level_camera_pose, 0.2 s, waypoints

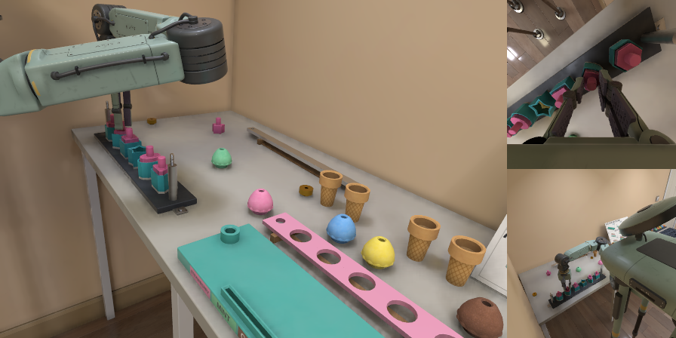R -334 283 901, 0 100 -1, -3 1 100, 25. Base. Camera 370, 2 41 91, 100 -6 0
R417571475500600499497501600025 B500500500

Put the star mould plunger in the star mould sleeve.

R417570475500600499497501600026
